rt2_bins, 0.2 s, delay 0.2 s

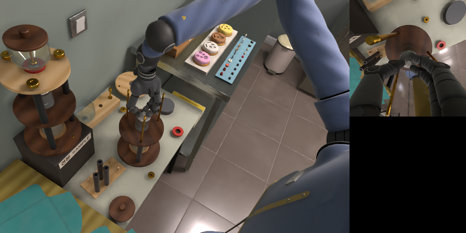R 702 5 1016, -7 3 -100, -34 -94 0, 12, tips 0 -18 177, 15 16 178, -15 16 178. Camera 298 517 1816, 29 -56 -77, -75 -64 18

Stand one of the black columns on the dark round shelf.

0 128 128 131 128 128 128 220 128 126 128 128 129 128 128 130 128
